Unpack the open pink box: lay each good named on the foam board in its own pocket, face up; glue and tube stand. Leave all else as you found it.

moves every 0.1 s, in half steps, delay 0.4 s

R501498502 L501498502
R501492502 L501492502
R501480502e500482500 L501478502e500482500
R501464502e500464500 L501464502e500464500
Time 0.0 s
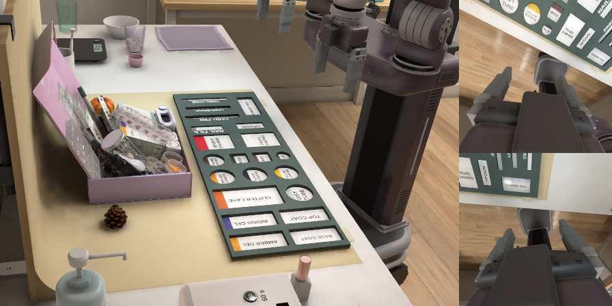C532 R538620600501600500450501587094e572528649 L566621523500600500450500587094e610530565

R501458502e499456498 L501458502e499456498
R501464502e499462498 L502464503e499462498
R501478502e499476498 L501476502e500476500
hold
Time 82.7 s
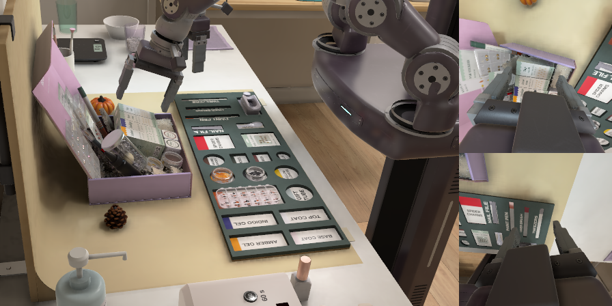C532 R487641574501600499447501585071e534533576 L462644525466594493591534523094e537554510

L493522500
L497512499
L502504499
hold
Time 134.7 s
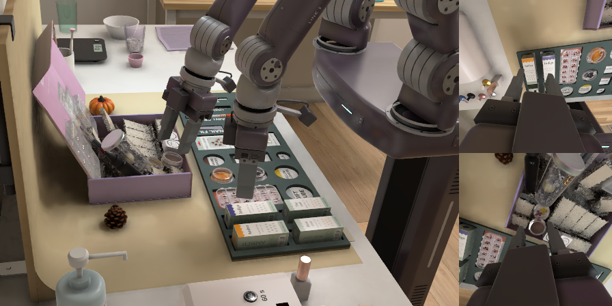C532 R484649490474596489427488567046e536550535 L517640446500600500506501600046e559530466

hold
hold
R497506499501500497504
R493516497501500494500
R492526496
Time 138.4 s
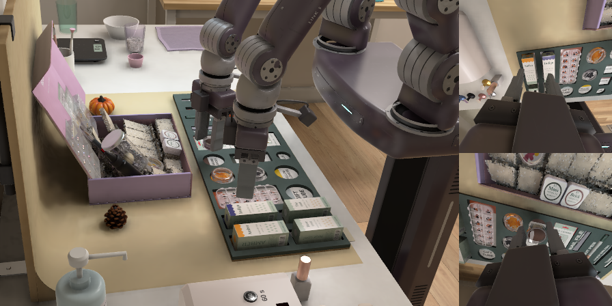C532 R502657506497600495437502578044e537547540 L517640446500600500506500600046e559530466

R501500502
R501512502
R499522503502500499500
R498524501
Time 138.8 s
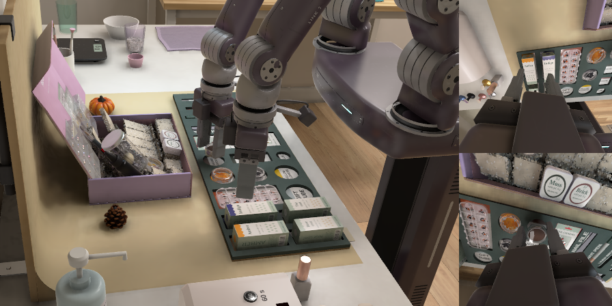C532 R503661507498600496438502578044e536549539 L517640446500600500506500600046e559530466

R500520500500500500511
R504512502
hold
R501500502
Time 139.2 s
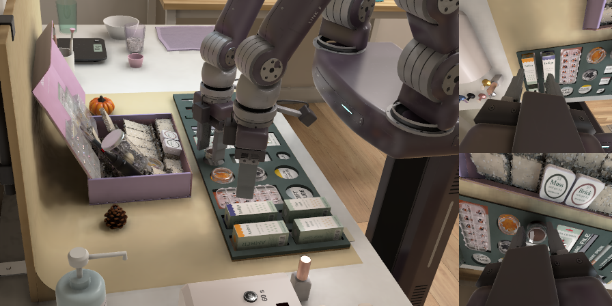C532 R503663507499600496438502578044e535551538 L517640446500600500506501600046e559530466

hold
hold
R501488502 L486502526503498505500
R500474507 L469506554507494510500
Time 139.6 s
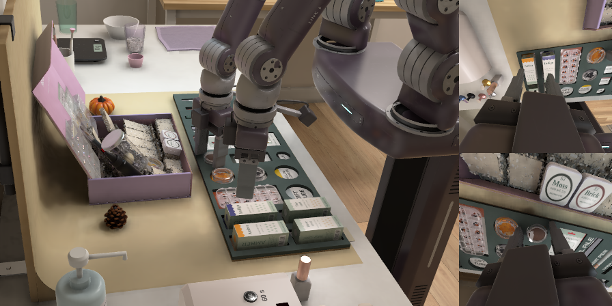C532 R503666507499600496438502578055e534553537 L517640446500600500506501600046e559530466

R493458536501502502500 L455508583513488515500
R486450569502504499500 L445508602516484520500
R479452601502504499500 L440510612518482524500
R474460619502506499500 L437510614519482525500
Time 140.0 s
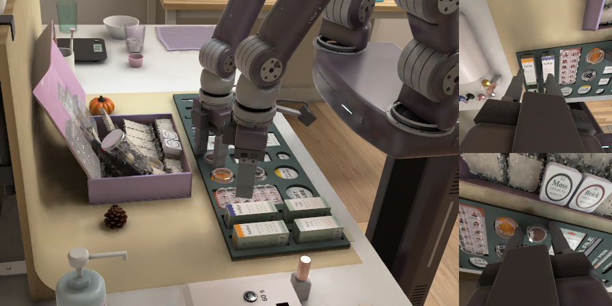C532 R503666507499600496438502578055e534552537 L517640447499600500506500600046e558531467

R472464627503508498500 L436510613521482524500
R472464630504508499500 L436510613520484523500
R473464629504506499500 L440510608518486519500
R473462629504506499500 L444510603514490514500
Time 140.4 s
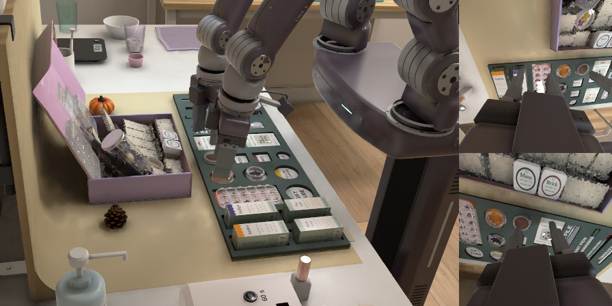C532 R500656519499600497439502579055e535544547 L505643467485598509496490599046e555532474

R472462627504506499500 L454516579509494511500
R473466622504506499500 L467524551
R480472600 L482518524
R485478575
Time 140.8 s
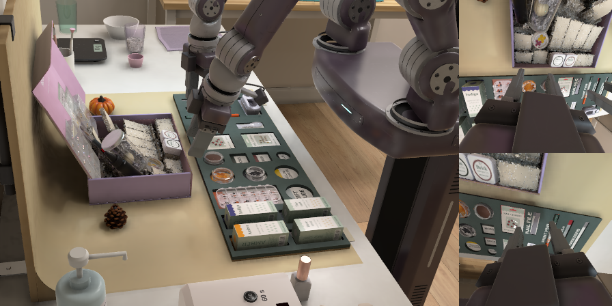C532 R494649545500600497443502582055e535538562 L491646490468593519487476596046e550536482

R493486541
R497494514
R500498500502502499500
hold
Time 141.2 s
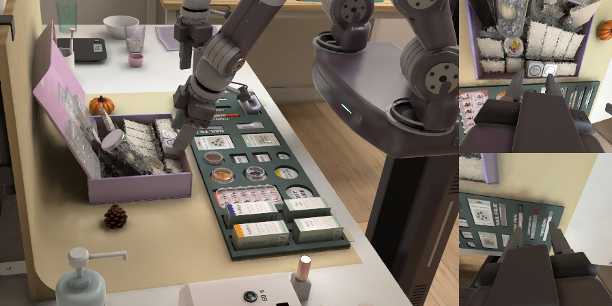C532 R488643569500600498447501585055e536534574 L484650502464591522486472595046e546542488

hold
R503498501 L503498501
hold
hold
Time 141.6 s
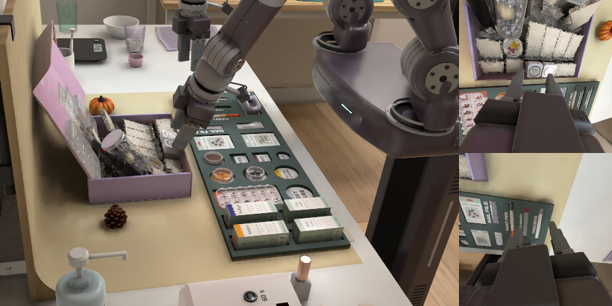C532 R487641574500600499447501585055e535534576 L483650502464591522486471595046e546542488

R503498498
hold
hold
hold
L496516498503500501500
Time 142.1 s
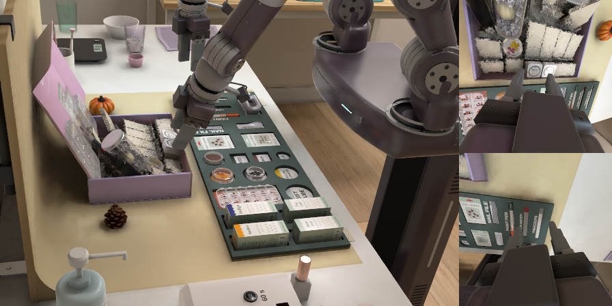C532 R487641574501600499447501585055e535534576 L483650502464591522486471595046e546542488

L491534497
L491534497501500502500
L493520497
L499506496
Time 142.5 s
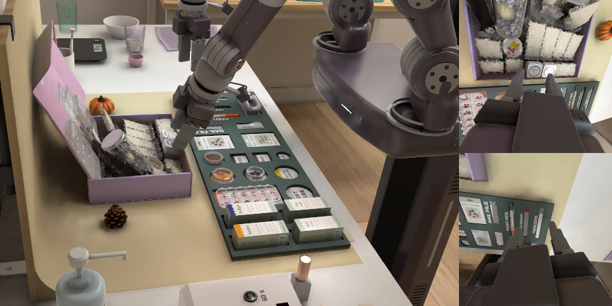C532 R487641574501600499447501585055e535534576 L483650502464591522486471595046e546542488

L504500492
L505500489
L504500488
L505498489
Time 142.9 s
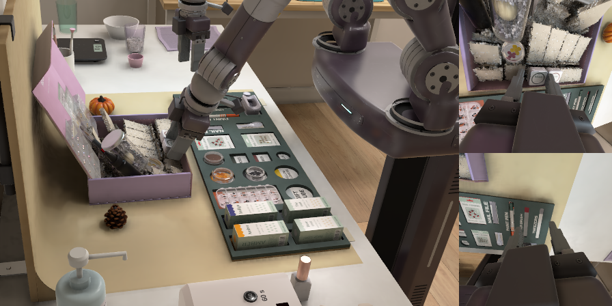C532 R487641574501600499447501585055e535534576 L481656502463590523486470594046e543548488

L503498491
L503498493
hold
hold
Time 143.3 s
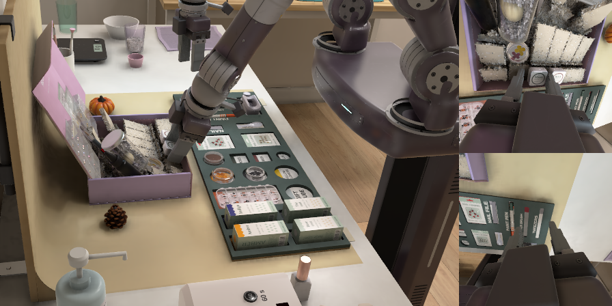C532 R487641574501600499447501585055e535534576 L482657500463590523486470594046e543549487

hold
L503496501492498491500
L504492502483496485497
L502492506480494485500
L503494508480494485500
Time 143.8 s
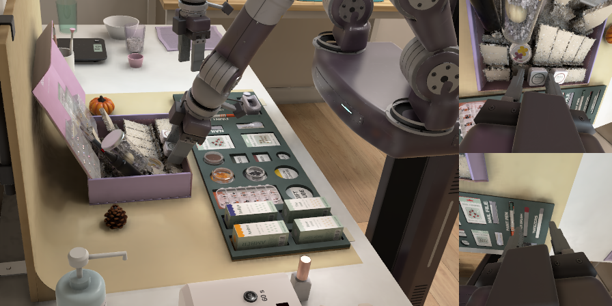C532 R487641574501600499447501585055e535534576 L482656499463590523486470594046e544548486

L503492505480494485500
L503490501477494484500
L501494497479494487500
R502498499 L498504497
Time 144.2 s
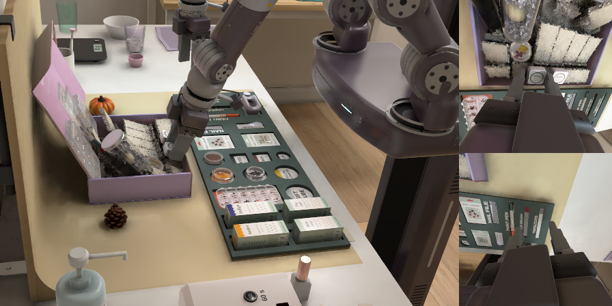C532 R487641574500600499447501585055e535534576 L482656499469594515483479596043e539545490

L498508497
L498510497500500500497
hold
L501510497499500498497
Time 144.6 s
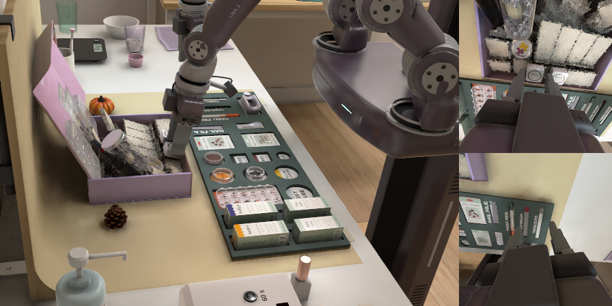C532 R487641574500600499447501585055e535534576 L483655500481598498476498597043e538545495

hold
L504496499500500500497
hold
L504496499500500500497
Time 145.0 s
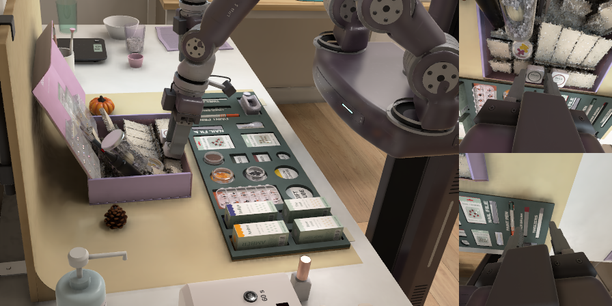C532 R487641574500600499447501585055e535534576 L482655500481598497476498597040e537546495

L502498499
hold
hold
L502472499
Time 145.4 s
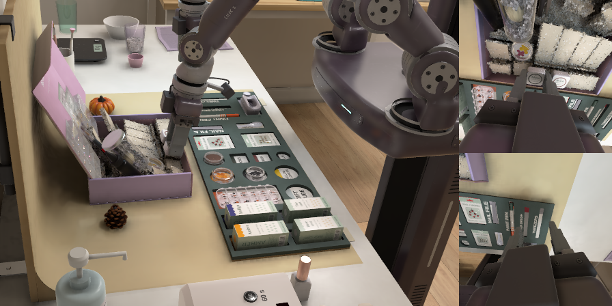C532 R487641574501600499447501585055e535534576 L482656500482598497476499597035e537547495

L508446502
L539442512502498492500
L576454524504498481500
L607476534506500469500
L622500538507500464500
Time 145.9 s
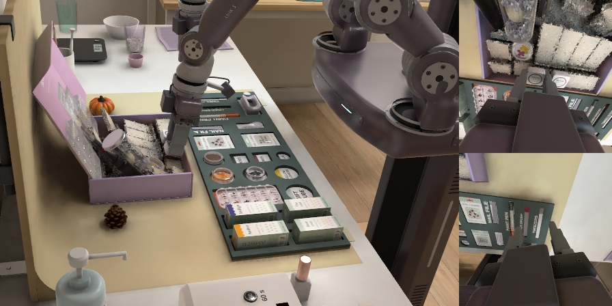C532 R487641574501600499447501585055e535534576 L482656500482598497476499597035e538546495

L619534538508500468500
L606560532505500475500
L574566520503498483500
L544556512
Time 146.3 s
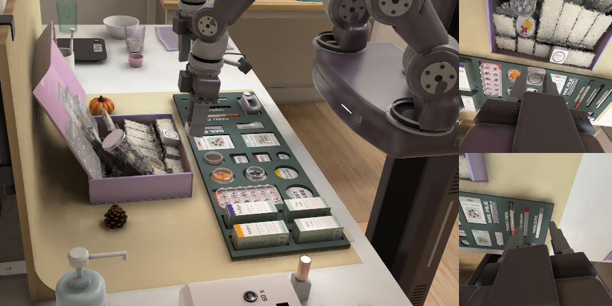C532 R487641574501600499447501585055e535534576 L492645503491600499475499597035e546537496

L519532504
L507510500
L504500499
hold
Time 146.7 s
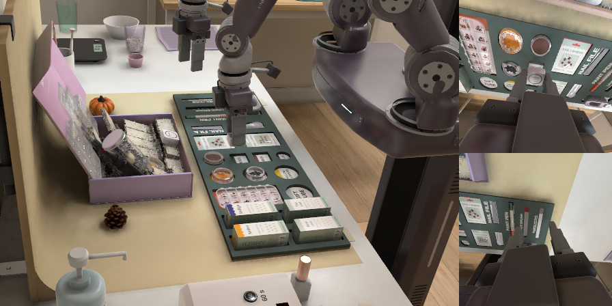C532 R487641574501600499447501585055e535534576 L515654511511599502476500597035e545539501

hold
L497512499503502498500
L497524499
L498528501503502498500
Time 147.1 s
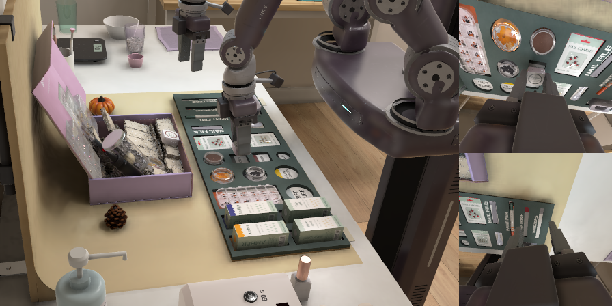C532 R487641574501600499447501585055e535534576 L519660512513599503475500597035e543542502

L502522499503500501511
hold
L503502498
hold
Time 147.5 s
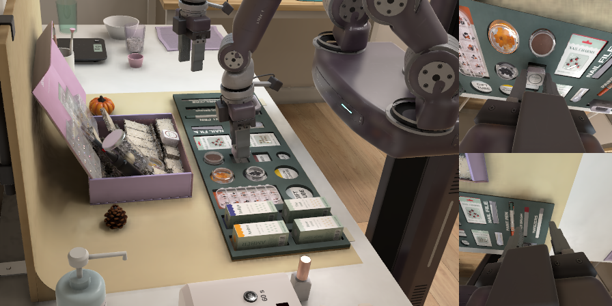C532 R487641574500600499447501585055e535534576 L518662512514599505476499597035e541544502

hold
hold
R500500471501504502500 L500486500
R495500438499508503496 L498474494500502500500
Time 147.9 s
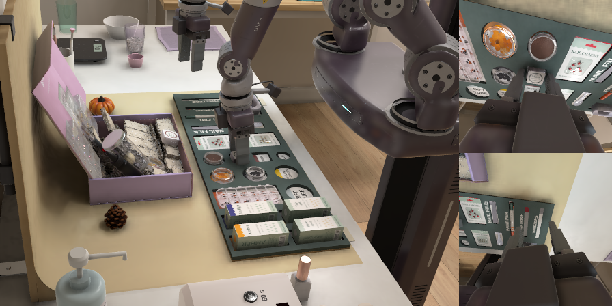C532 R487641574501600499447501585055e535534576 L518665512514599506476498597046e539546502

R491502407499512503500 L498460468499506503500
R489502390498516501494 L498452436501508504500
R488504378498520501500 L497452406500512507500
R487504374497522502500 L499460387498516508500
R487504374498522504500 L501464379497520509500
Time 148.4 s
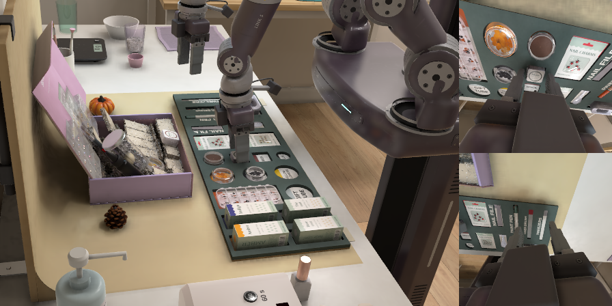C532 R486641568500600499450500586052e535534573 L518663512514599506476498597046e541545501

R487502374498520504500 L500464377497520509500
R487502376497516502500 L500464377497520509500
R488506385497514502500 L500464377496520508500
R491518415497510502500 L501464379496516508500
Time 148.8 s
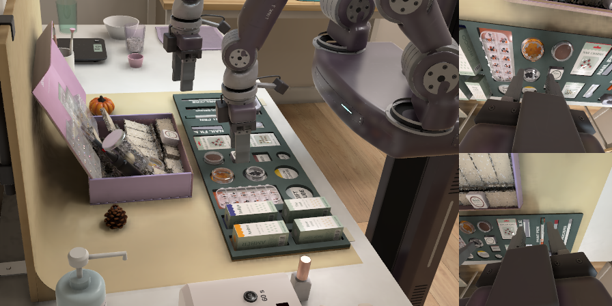C532 R484643544499600499462500592046e532538562 L517654494509599505485497599046e546536490

R495528446 L500464385496514505500
R498520475 L500470406496510505500
R500506493 L500478432
L501488466
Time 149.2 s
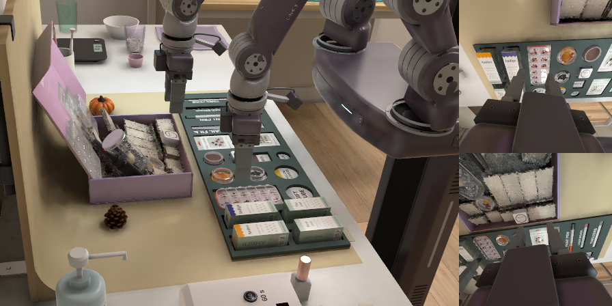C532 R481644519497600499474500596046e529544548 L517646468503600503499497600046e553531475

L502496489
hold
hold
hold
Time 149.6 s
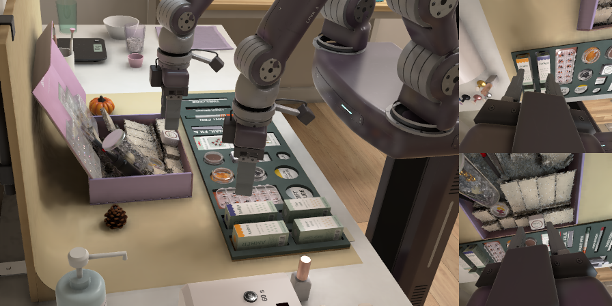C532 R480648511497600499476500597046e528548544 L517641450499600502506498600046e558530466

hold
R501498502
R499498503 L499498503
hold
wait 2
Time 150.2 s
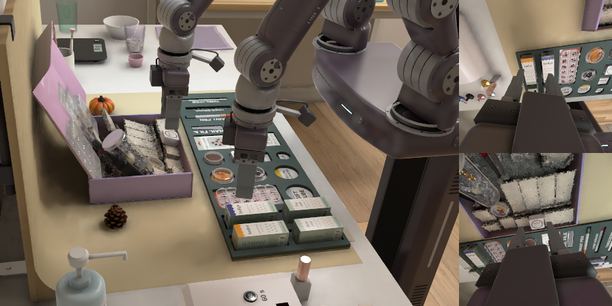C532 R480648511497600498475501597046e528548544 L517640447500600501506499600046e558530466

R505506504498498511500
R508516504498498518500
R508526504497498517500
R504534502498498511500
R498534501499500506500 L501498502
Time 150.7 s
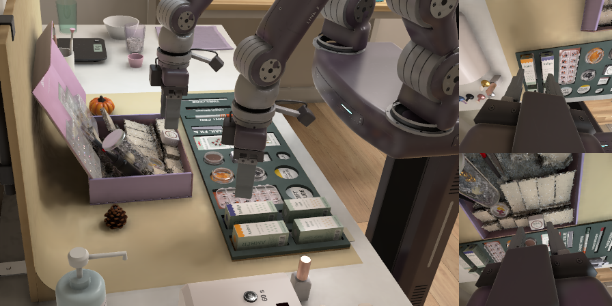C532 R480648511497600498475501597046e528548544 L517640447500600501506499600046e558530466

R497526499499500503500
R498512501
hold
R502498503
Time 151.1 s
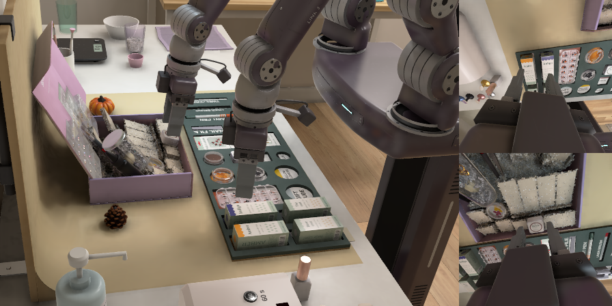C532 R481653512486599497474500597046e530548544 L517640447500600501506499600046e558530466

R502498503500500500497
R501498502
R500498500500500500497
hold
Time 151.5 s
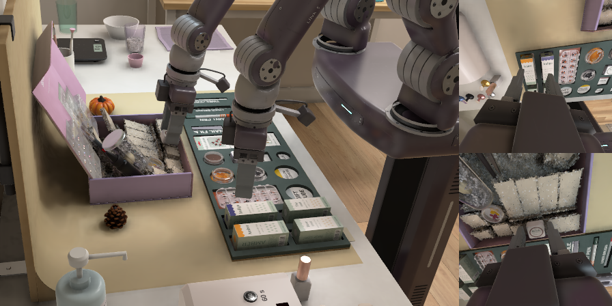C532 R480657512485599496474500597046e529551543 L517640447500600501506499600046e558530466

R503498501500500500497
hold
R501498502498500501497
hold
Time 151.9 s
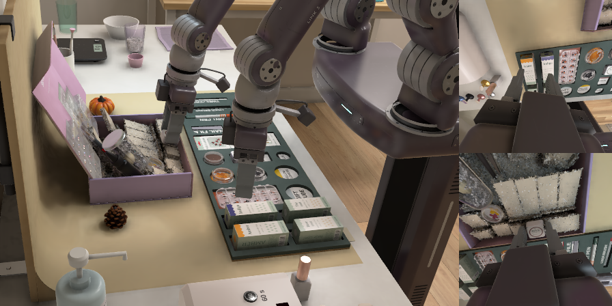C532 R480657512485599497474499597041e529551543 L517640447500600501506499600046e558530466

R501498502500500500497
hold
hold
hold
